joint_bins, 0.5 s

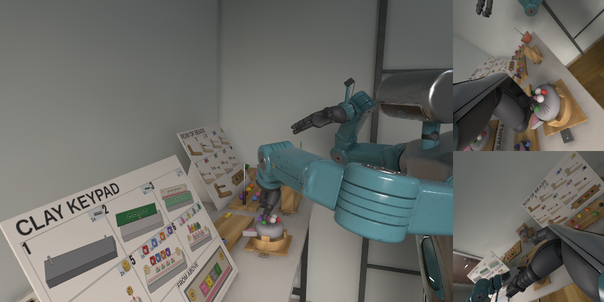R joints 96 52 -16 144 79 -86 149, 476 -127 314, 30 95 -11, 87 -32 -38, 96, tips 15 -12 123, 21 106 124, 4 106 125. L joints 131 47 -99 109 110 -45 -25, 580 92 86, 21 -8 -98, -17 98 -12, 0, tips 21 -44 81, 17 -48 125, 6 -44 74. Torso joints 63. Camera 451 916 408, 27 -95 -18, -96 -27 0

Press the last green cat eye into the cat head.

129 129 130 129 130 128 129 255 128 128 128 128 128 128 128 128 128 135 123 138 123 134 116 133 0 128 128 128 128 128 128 128 128 128 128
